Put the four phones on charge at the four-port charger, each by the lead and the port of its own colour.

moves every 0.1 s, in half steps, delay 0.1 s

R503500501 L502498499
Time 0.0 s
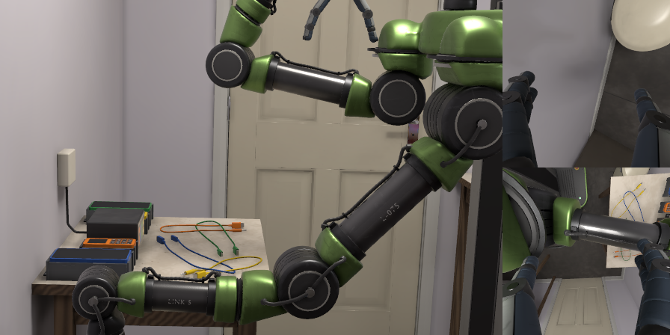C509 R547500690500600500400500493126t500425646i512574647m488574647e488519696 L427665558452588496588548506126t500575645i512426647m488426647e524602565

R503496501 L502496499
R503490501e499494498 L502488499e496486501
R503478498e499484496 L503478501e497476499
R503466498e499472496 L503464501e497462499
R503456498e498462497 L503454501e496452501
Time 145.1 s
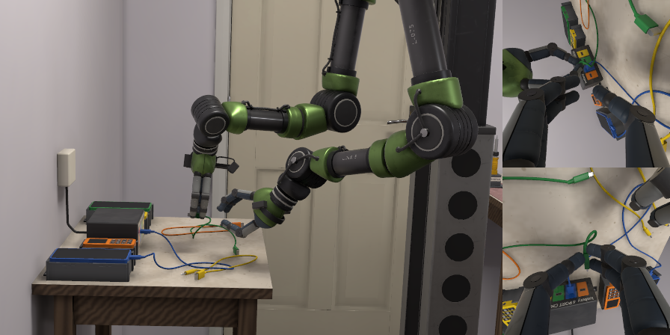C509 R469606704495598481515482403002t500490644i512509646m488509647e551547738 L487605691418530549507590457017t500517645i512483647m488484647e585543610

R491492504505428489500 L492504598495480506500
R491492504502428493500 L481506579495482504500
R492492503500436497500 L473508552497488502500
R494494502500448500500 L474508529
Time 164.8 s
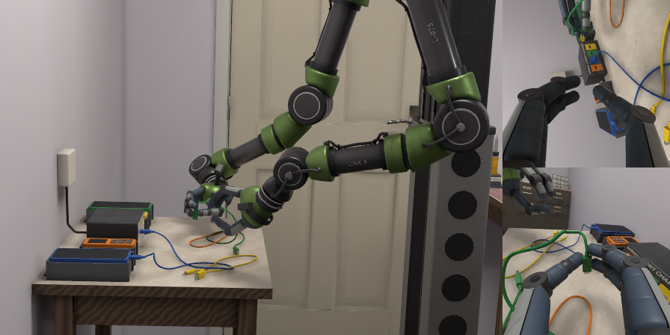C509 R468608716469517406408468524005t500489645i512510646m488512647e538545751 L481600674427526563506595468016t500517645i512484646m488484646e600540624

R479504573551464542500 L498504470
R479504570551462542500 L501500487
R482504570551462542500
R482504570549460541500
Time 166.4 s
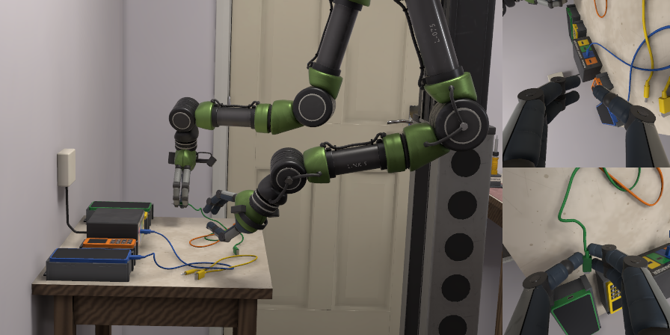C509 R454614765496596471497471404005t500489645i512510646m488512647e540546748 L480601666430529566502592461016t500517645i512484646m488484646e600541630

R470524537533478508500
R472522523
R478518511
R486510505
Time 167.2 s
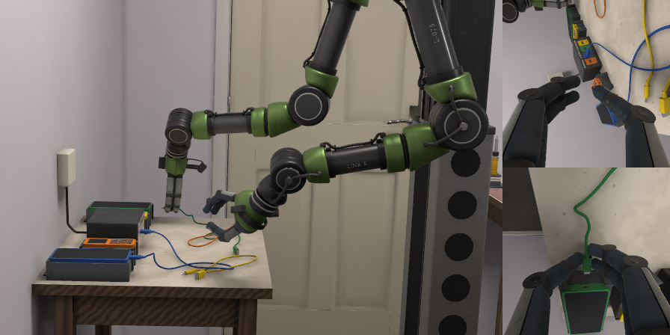C509 R447620773493600493514494401005t500489645i512510646m488512647e537545747 L480601666430529566502592461016t500517645i512484646m488484646e600541630

hold
R493500500501500502500
R483502500504502505500
R473502500
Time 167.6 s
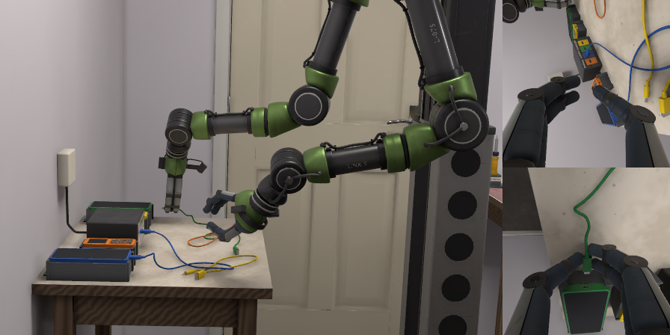C509 R447620773493599493513494401005t500489645i512510646m488512647e537545747 L480601666430529566502592461016t500517645i512484646m488484646e600541630

R469500498
R472498498
R477498499
R482498499
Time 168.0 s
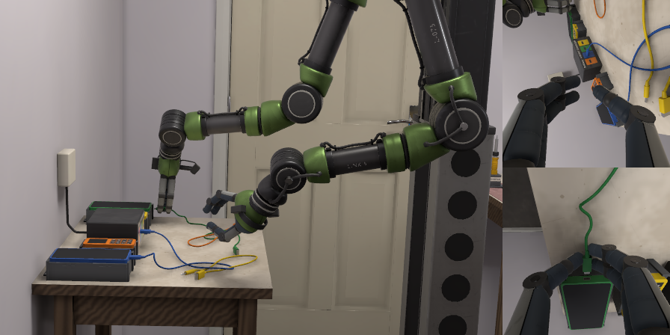C509 R442620773491599494513495401005t500489645i512510646m488512647e533543747 L480601666430529566502592461016t500517645i512484646m488484646e600541630

R486498498
R487496499
R487496499
R487496499
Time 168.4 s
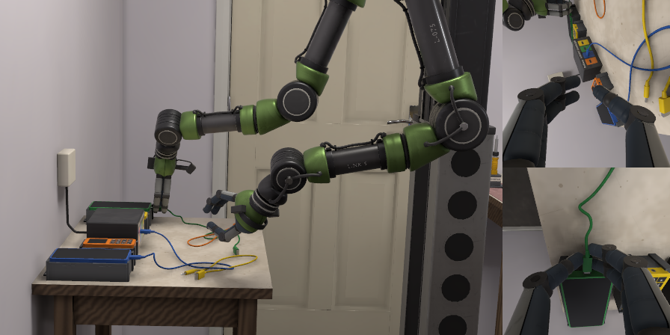C509 R439620773491599494513495401005t500489645i512510646m488512647e529542748 L480601666430529566502592461016t500517645i512484646m488484646e600541630

R487496499
hold
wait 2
R484496499t500521490i500484493m500481492
R480496500t500522488i500483492m500480491
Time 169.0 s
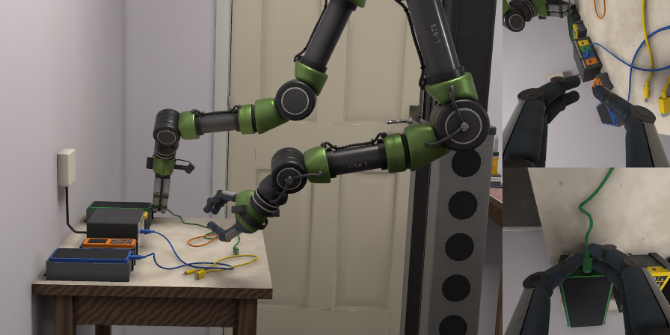C509 R439620773492600494513495401005t500489645i512510646m488512647e528542748 L480601666430529566502592461016t500517645i512484646m488484646e600541630

R474494499
R472494498
hold
hold
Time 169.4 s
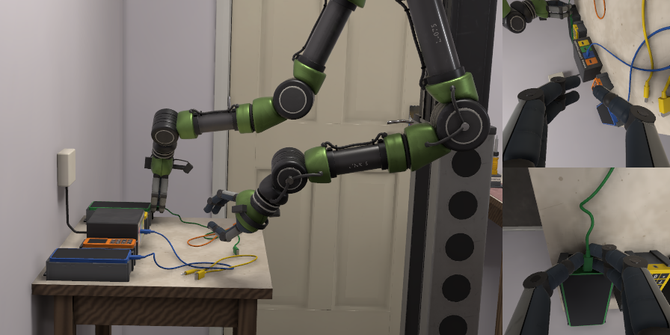C509 R437620773492600494513495401004t500490644i512510646m488512647e526541748 L481600667430529566502592461016t500517645i512484646m488484646e600541630

hold
R492496499501500502500t500525486i500480490m500476489
R500498500t500529482i500476487m500472486
R500500500502500499500t500521488i500483491m500480490
R500500500t500504497i500498497m500494496
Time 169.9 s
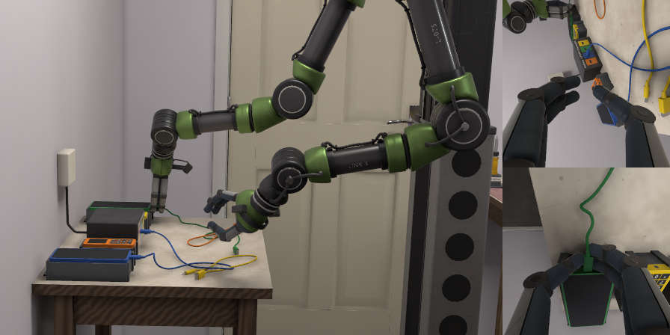C509 R437620773492600495513496401003t500490644i512510646m488512647e526541748 L481600667430529566502592461016t500517645i512484646m488484646e600541630

Rt500491501i500508500m500505499
Rt500489502i500509501m500506500
Rt500489502i500509501m500506500
Rt500495501i500505501m500505501
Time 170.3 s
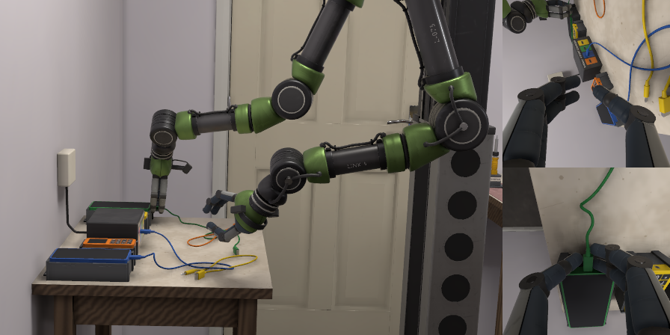C509 R437620773493600495513496401014t500484644i512515646m488516646e526541748 L480601666430529565502592461016t500517645i512484646m488484646e600541630

Rt500499500i500501500m500504501
R504496499t500501500
R507484500
R513470501m500501500
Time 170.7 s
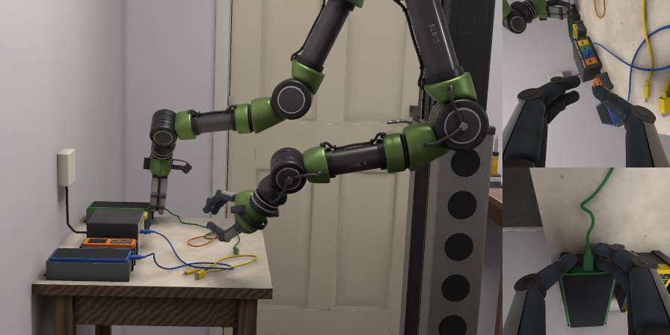C509 R437620773493600495513496401023t500479645i512519647m488520647e526541748 L480601666430529566502592461016t500517645i512484646m488484646e600541630

R517460503m500499500
R521454502m500498500
R528444502
R533438501
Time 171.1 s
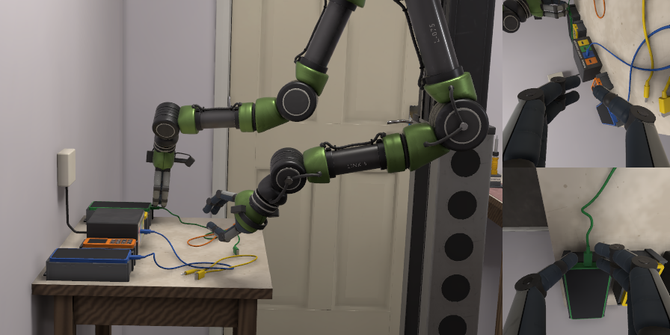C509 R439615774493600495513496401022t500480645i512519647m488520647e530543748 L480601666430529566502592461016t500517645i512484646m488484646e600541630

R526452501
R516474501
hold
hold
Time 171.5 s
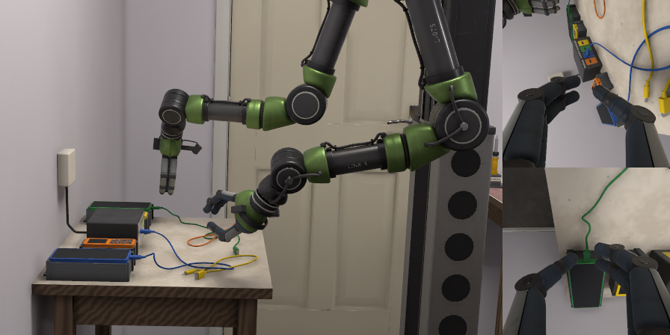C509 R444607774493600495513496401022t500480645i512519647m488519647e535544747 L480601666430529566502592461016t500517645i512484646m488484646e600541630

hold
R507498492488508497500t500498500i500501500m500502500 L505502514496492488500
R514500482474518492500 L510508530494482475500
R523502471458530483500t500499500 L514512549491470457500
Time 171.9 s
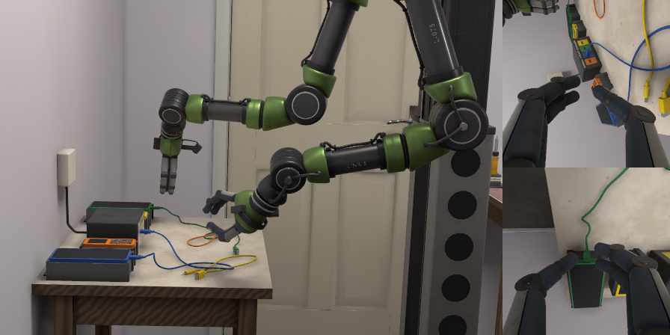C509 R444607774493600494512494401022t500480645i512519647m488519647e535544747 L480601667430531565504592461016t500517645i512484646m488484646e600541630

R531504460445538478500 L516518563489458444500
R536504454435544476500 L515520571487450435500
R539506452431546474500 L517522577486446431500
R541506451428548473500 L518522579487446428500
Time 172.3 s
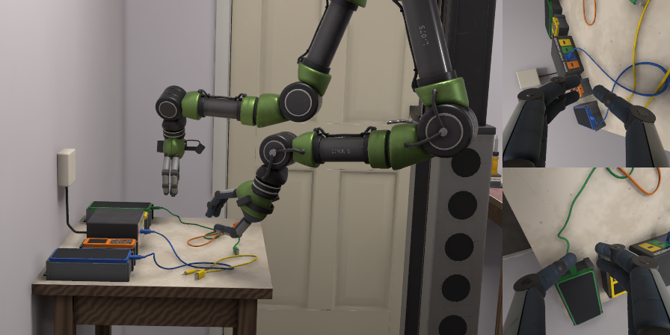C509 R449607767500594466490466406025t500479645i512520647m488521647e531543750 L483604676431555548539583460016t500517645i512484646m488484646e591543621

R541506451427548471500 L519524580486446426500
R542508449427548471500 L519524580486448423500
R542508449427548471500 L517524581486448423500
R545508447428548473500 L516524580487448425500
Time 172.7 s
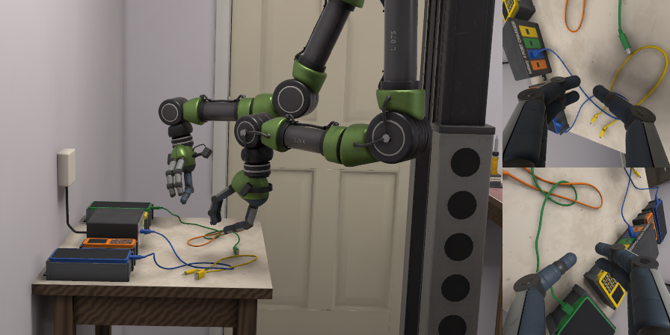C509 R455608758498572430458436435025t500479645i512520647m488521647e529541756 L486610689449583522579555474016t500518645i512484646m488484646e569548630

R544508445428548473500 L515524578487448425500
R546508444428548473500 L514526577488450429500
R545510443428550473500 L514524574490454435500
R545510443428550473500 L512518558493466453500
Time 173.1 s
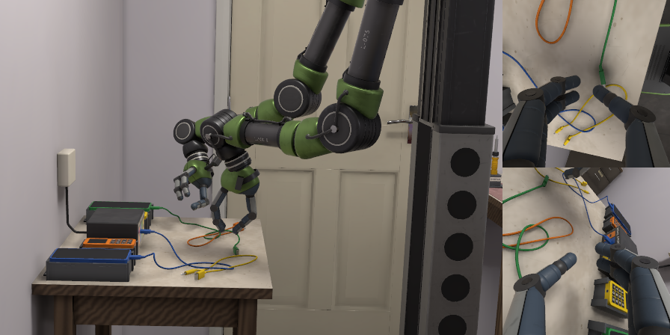C509 R462609748484538409435427481025t500479645i512520647m488521647e531542759 L489615703485599504599515499016t500518645i512484646m488484646e547545647

R545508443431548474500 L512512541
R541506448449534481500 L508506521
R536504454469520488500
R522500469
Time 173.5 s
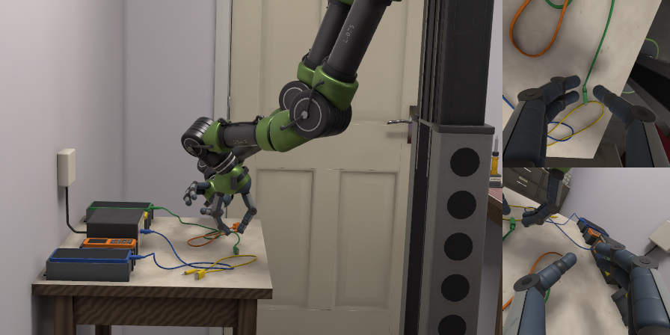C509 R469611739462505408425440528025t500479645i512520647m488521647e535543759 L491618711505600499599495514016t500517645i512484646m488484646e536541656

L502500499
R504498495
hold
hold
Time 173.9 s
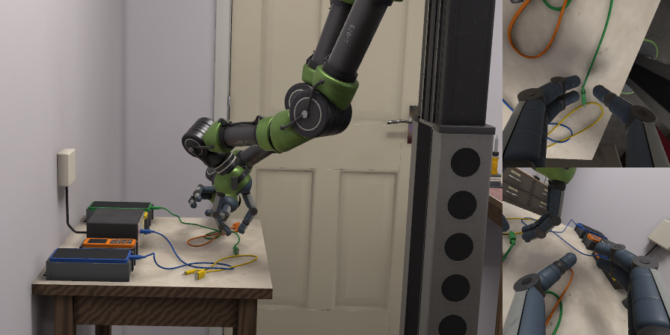C509 R471611735458501409425443534025t500479645i512520647m488521647e537544758 L491618711505600500599495514016t500517645i512484646m488484646e536540656

hold
hold
hold
R504498495 L502498496
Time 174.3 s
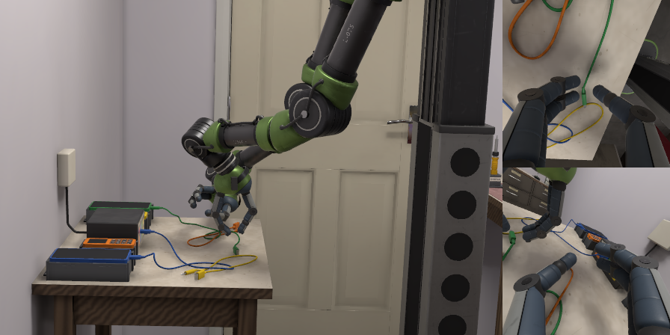C509 R471611735459501409425443533025t500479645i512520647m488521647e537544758 L491618711505600500599495514016t500517645i512484646m488484646e536540656

hold
hold
hold
L504504499501508502500t500498500i500502500m500502500
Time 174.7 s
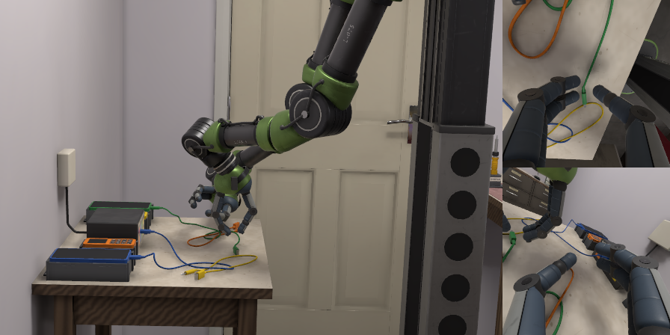C509 R471611735459501409425443533025t500479645i512520647m488521647e538544757 L491618711505600500599495514016t500517645i512484646m488484646e536541656

L506512501501518502500
L507524502501530504500
L506532505501538504500t500498500i500502500m500502500
L505538504501536504500t500501500i500499500m500499500
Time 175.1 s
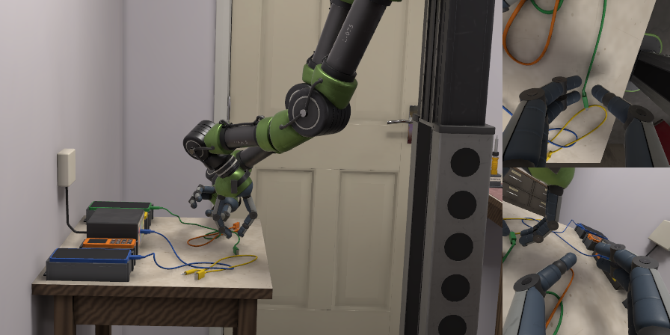C509 R471611735459501409425443533025t500479645i512520647m488521647e538544757 L492620712504600500600496502013t500516645i512486646m488486646e535540657

L504536502501528504500t500497499i500502499m500502499
L503530500t500500501i500500501m500500501
L503522498t500500501i500500501m500500501
L502512499500502500500
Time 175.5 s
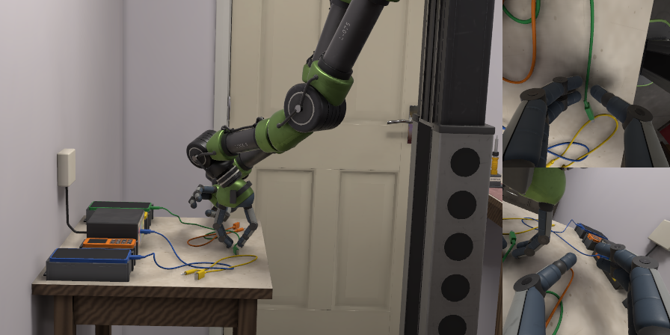C509 R471611735459501409425443533025t500479645i512520647m488521647e538544757 L492627712502600500599498487011t500515645i512486647m488486646e533538661

L502504499
Lt500494500i500505500m500505500
hold
Lt500494500i500505500m500505500
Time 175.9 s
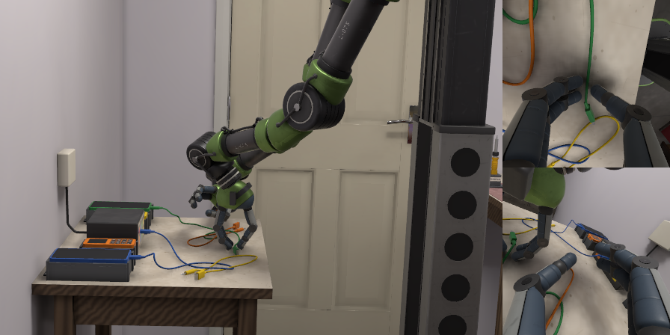C509 R471611735459501409425443533025t500479645i512520647m488521647e538544757 L492627712502600500599498486008t500513646i512488647m488488647e533538662

Lt500494500i500505500m500505500
Lt500494500i500505500m500505500
R500498497 Lt500493500i500506500m500506500
Lt500492499i500506499m500507499
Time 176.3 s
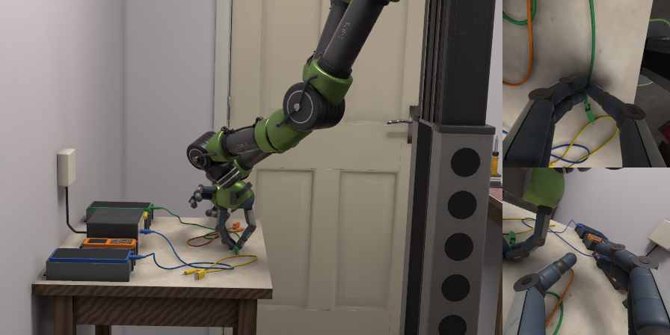C509 R471611735459501409425443533025t500479645i512520647m488521647e538544758 L492627712503600500599497486000t500509647i512493647m488493647e533538662

Lt500496498i500503499m500503499
Lt500491496i500506497m500506497
Lt500490496i500507497m500507497
L500502497
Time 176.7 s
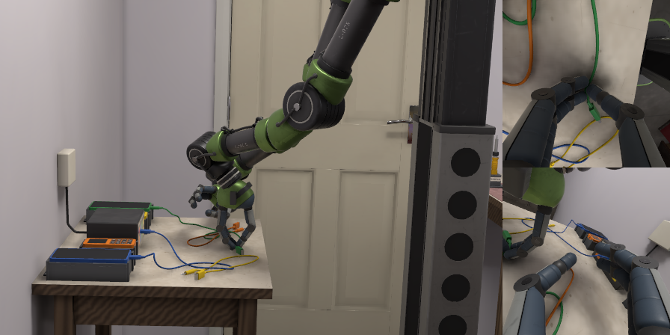C509 R471611735459501409425443533025t500479645i512520647m488521647e538544758 L492627712503600500599497486000t500508647i512495647m488494647e532537662

L500498497
L500490497
L500480497
L503466498
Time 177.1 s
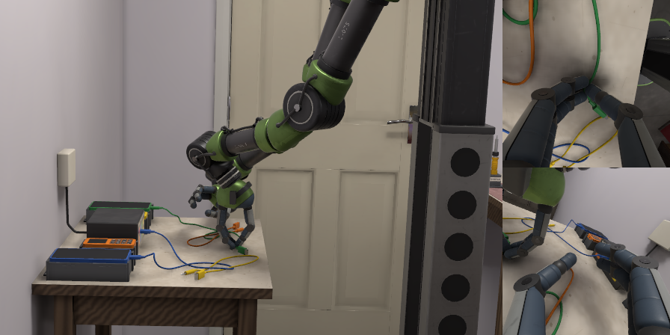C509 R471611735459501409425443533025t500479645i512520647m488521647e538544757 L492626712502600500599498486000t500507647i512495647m488495648e533538662

L503456498
L503458498
L503472498
hold
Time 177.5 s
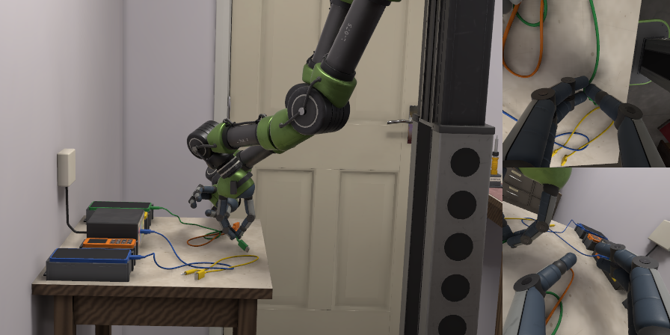C509 R471611735459501409425443533025t500479645i512520647m488521647e538544757 L492620712502600500599498486000t500507647i512495647m488495648e535539660

hold
hold
hold
hold
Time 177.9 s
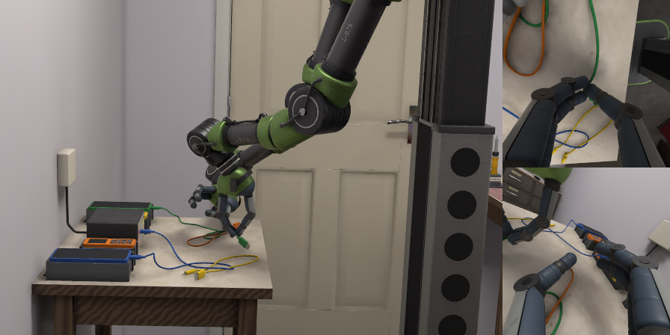C509 R471611735459501409425443533025t500479645i512520647m488521647e538544757 L492619712502600500599498486000t500507647i512495647m488495648e536540659

hold
hold
hold
hold
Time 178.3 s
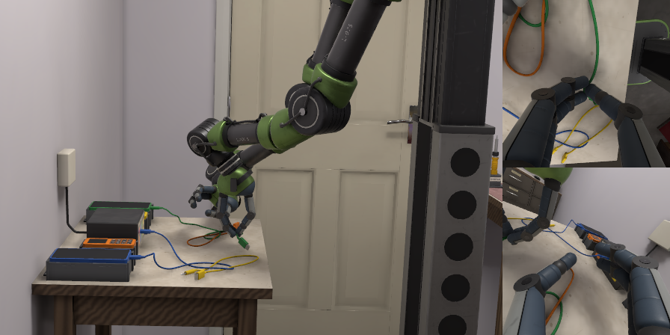C509 R471611735459501409425443533025t500479645i512520647m488521647e538544757 L492619712502600500599498486000t500507647i512495647m488495648e536540659

hold
hold
hold
hold
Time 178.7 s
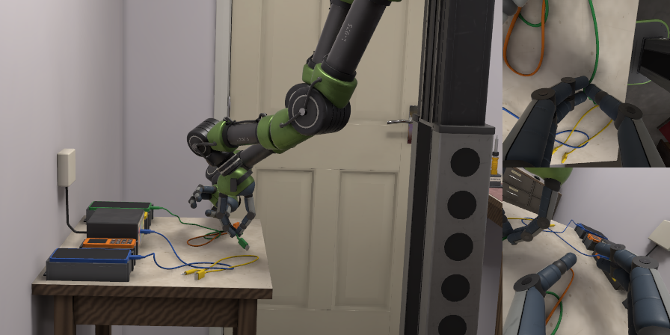C509 R471611735459501409425443533025t500479645i512520647m488521647e538544757 L492619712502600500599498486000t500507647i512495647m488495648e536540659

hold
hold
L502494499503508508500
L503490498505514516500
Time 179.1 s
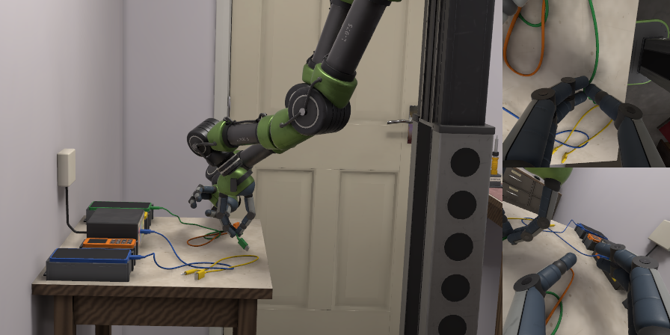C509 R471611735459501409425443533025t500479645i512520647m488521647e538544757 L492619712502600500599498486000t500507647i512495647m488495648e536540659

L503486498510526530500
L502482496513534538500
L498480494515540544500
L494480495515542548500
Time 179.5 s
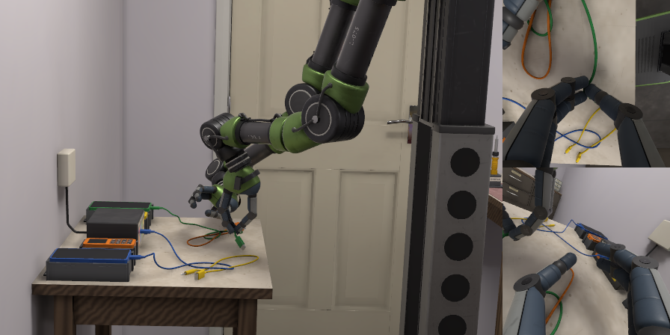C509 R471611735459501409425443533025t500479645i512520647m488521647e538544757 L492617712485599506595516472000t500507647i512495647m488495648e542543655

L491484494515542548500
L488486494515542548500
L486488495515542548500
L484490495515544548500
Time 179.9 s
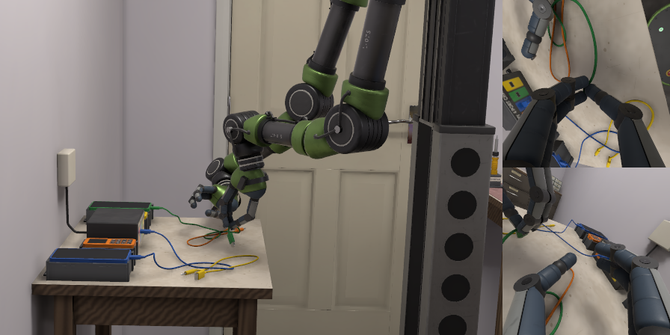C509 R471611735459501409425443533025t500479645i512520647m488521647e538544757 L489614712462590522577544453000t500507647i512495647m488495648e553546646

L484490495515544548500
L484490495515542548500
L482492493515542548500
L482492493515542548500
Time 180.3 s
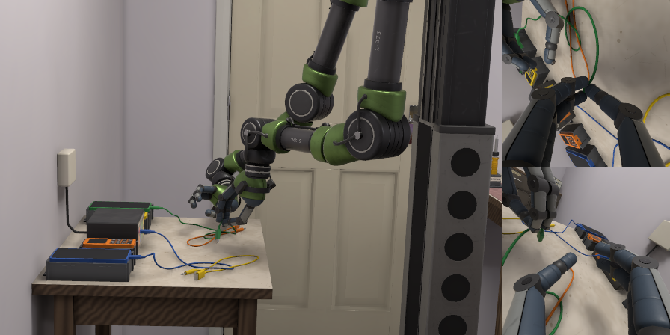C509 R471611735459501409425443533025t500479645i512520647m488521647e538544758 L486612712447574541547566442000t500507647i512495647m488495648e562548636

L482494493515542548500
L481494494515542548500
L481494494517542547500
L480494493517542547500
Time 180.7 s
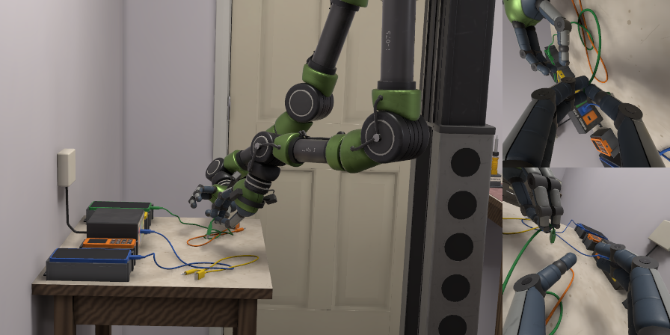C509 R471611735459501409425443533025t500479645i512520647m488521647e538544758 L482611712442554561512580441000t500507647i512495647m488495648e570548628

L478496494517542547500
L479496495517540547500
L479494495512530536500
L482492496508518524500
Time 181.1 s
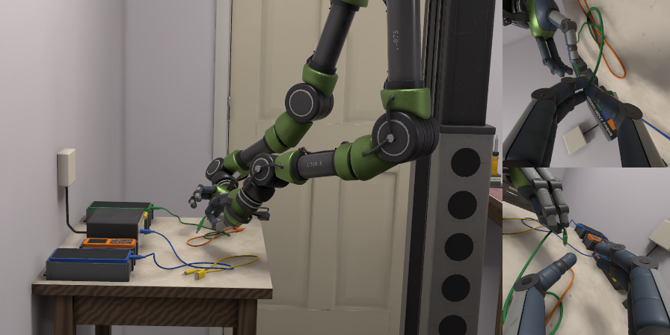C509 R471611735459501409425443533025t500479645i512520647m488521647e538544758 L478610711448532579476583451000t500507647i512495647m488495648e574547625

L488492497
hold
hold
hold
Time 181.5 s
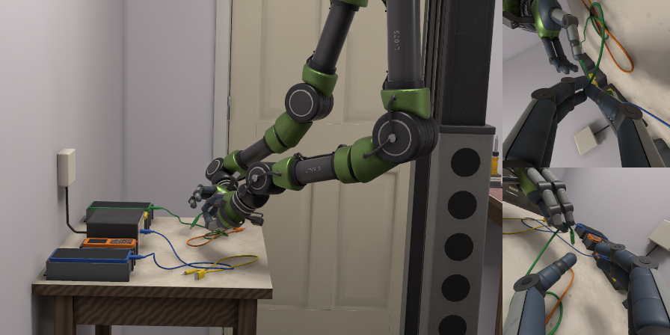C509 R471611735459501409425443533025t500479645i512520647m488521647e538544758 L476609711450527583467582454000t500507647i512495647m488495648e574547626

hold
L500500500498508504500
L499500498495518506500
L498498497493530510500
L498498497491540514500
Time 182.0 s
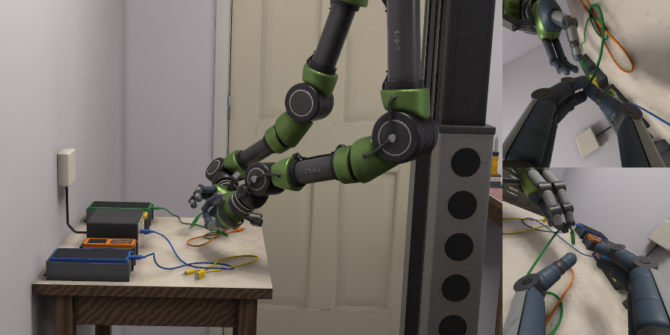C509 R471611735459501409425443533025t500479645i512520647m488521647e538544758 L476609711453527584464581454000t500507647i512495647m488495648e574547626

L496496498490546517500
Rm500499500 L496496498490550520500
R502496496505498504500 L496496498490550520500
R503494490510496507500 L496498498489552518500
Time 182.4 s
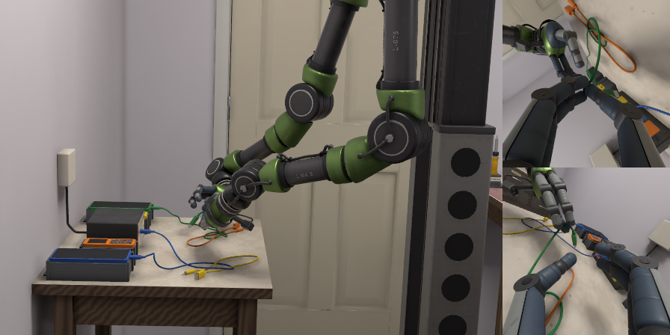C509 R471611735459501409425443533025t500479645i512520647m488521647e538544758 L475609711473528592447575461000t500507647i512495647m488495648e571548630

R504492485518492511500 L496498498489552518500
R505490479526488516500 L496498498489552518500
R502488476533486518500 L498498497489552518500
R503488473534486520500 L496496498487550519500
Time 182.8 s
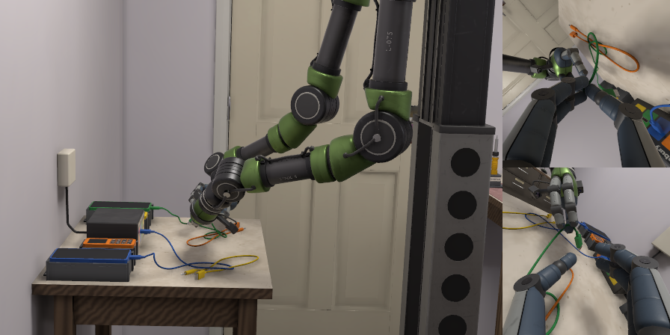C509 R471610733462507408427436525024t500479645i512520647m488520647e542545754 L475609711498533594430567475000t500507647i512495647m488495648e564548633

R504488475534486520500 L497496500487550519500
R504488475533486518500 L497496500489550518500
R503490480526488516500 L498498501492542516500
R501492484521492512500 L497498500494532512500
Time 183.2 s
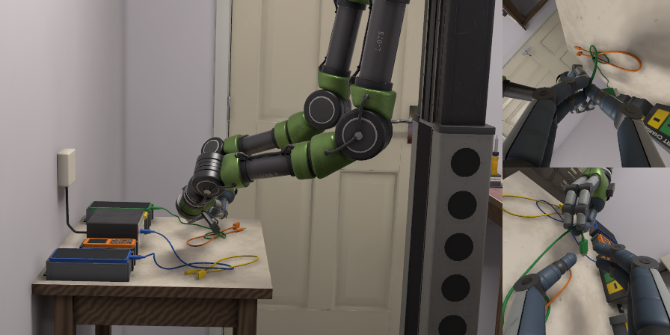C509 R472608728469522408434425504024t500479645i512520647m488520647e550547749 L475608711521540589418557494000t500507647i512495647m488495648e555547636

R503494490 L500498500496518508500
R504496495505498504500
R503498498
hold
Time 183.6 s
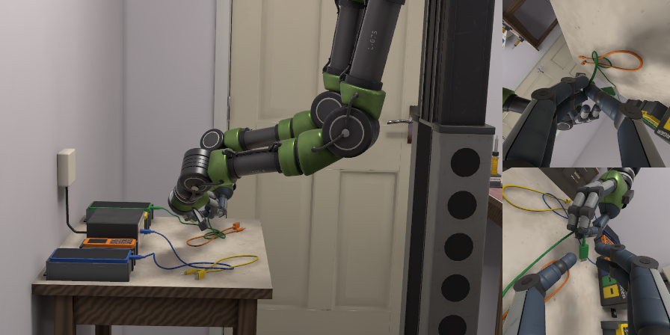C509 R472608726471529409438422495024t500479645i512520647m488520647e553548747 L474608711531544584415552504000t500507647i512495647m488495648e550547638

hold
hold
hold
hold
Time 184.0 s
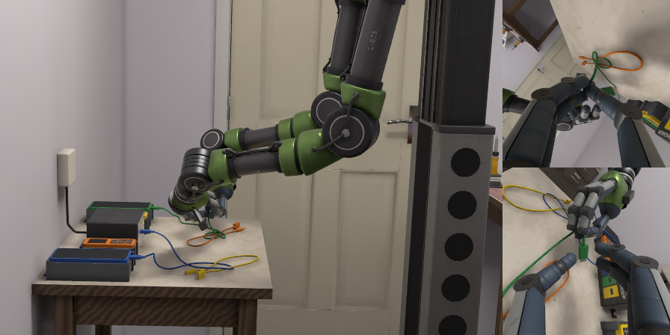C509 R472608726471529409438422495024t500479645i512520647m488520647e553548747 L474608711531545584415552504000t500507647i512495647m488495648e550547638

R503500500 L500500500
hold
hold
R500500500
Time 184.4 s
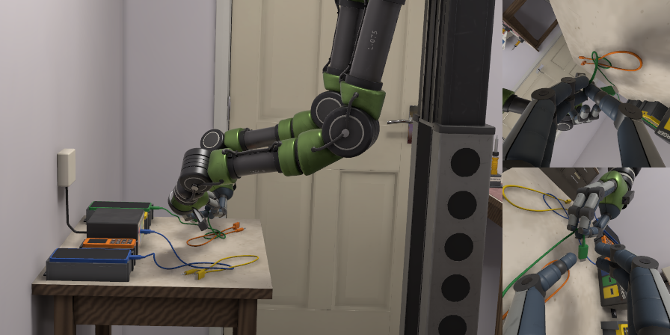C509 R472608727471529409438422495024t500479645i512520647m488520647e553548747 L474608711531545584415552504000t500507647i512495647m488495648e550547638

hold
hold
hold
R500502493496498495500t500501500i500499500
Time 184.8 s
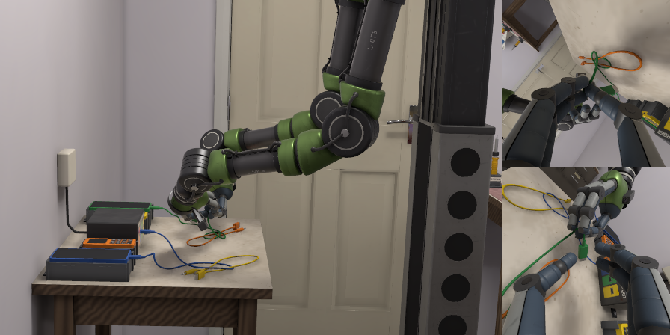C509 R472608727471529409438422495024t500479645i512520647m488520647e553548747 L474609711531545584415552504000t500507647i512495647m488495648e550547638

R498506487489496488500
R495514479481492481500
R493518473478492477500
R493514470481494481500
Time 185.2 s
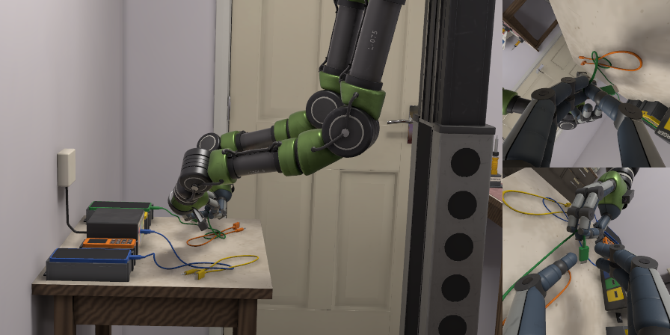C509 R471609725474526407434425498023t500479645i512519647m488520647e548547748 L474608711531545584415552504000t500507647i512495647m488495648e550547638

R496510471489496488500
R498504477
R500502480
L504498499
